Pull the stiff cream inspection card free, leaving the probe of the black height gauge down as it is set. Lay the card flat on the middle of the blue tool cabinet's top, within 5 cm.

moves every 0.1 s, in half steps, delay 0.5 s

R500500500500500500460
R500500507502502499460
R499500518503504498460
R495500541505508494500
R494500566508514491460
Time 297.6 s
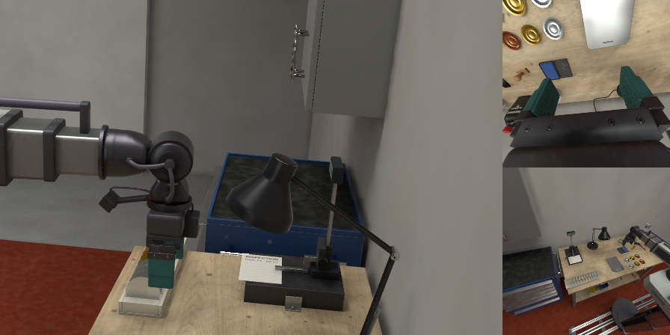C518 R478624485500600500504500600094e454575483

R493498589511520487460
R494496604514526485465
R493496609515526484500
R494494611515526484500
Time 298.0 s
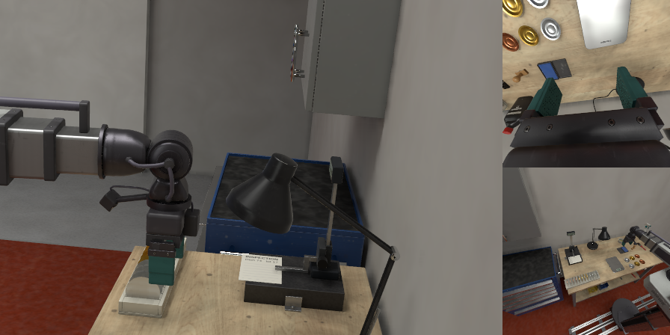C518 R478624489502600502506498600076e452575486

R494492611517526483500
R496490610517528483500
R496490607518528484500
R500488604518526484500
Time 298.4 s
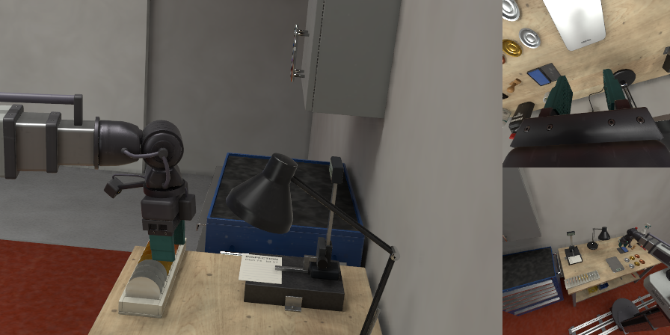C518 R477623511514599510524487596036e447575498

R509486603517526483500
R518484606517528483500
R529482608519530481500
R538480606519530481500
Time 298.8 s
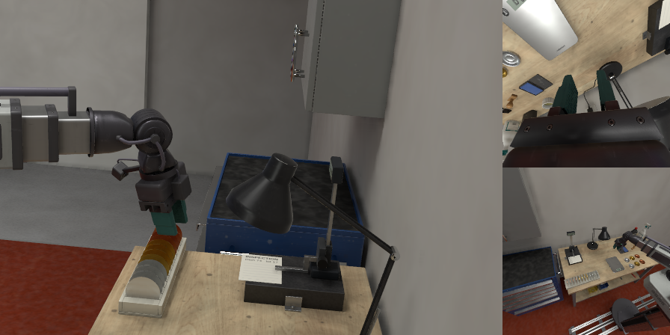C518 R476622530526595515538475589032e441575513

R543480602519528481500
R545478601519528481500
R543476600517530480500
R541476596517530480500
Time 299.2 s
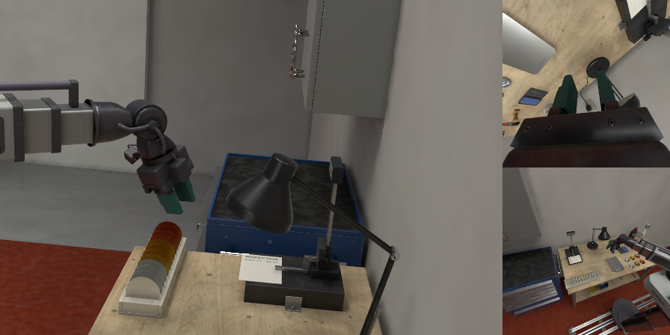C518 R479619551540590519551461577032e439575529

R540476592516530481500
R541474589516530481500
R538474589517530480500
R535472588519530481500
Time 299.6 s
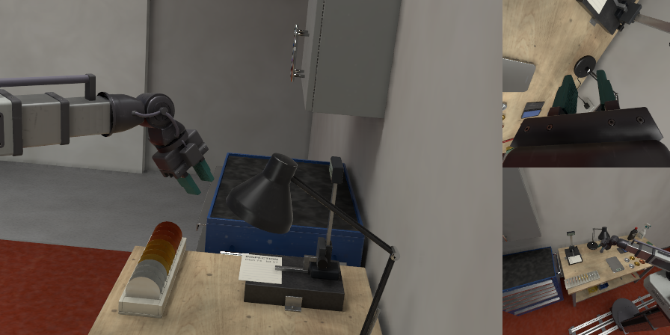C518 R488615572555581519559446560032e442575547

R533472582519528481500
R534472580516528481500
R531472579516530481500
R527472577516530481500
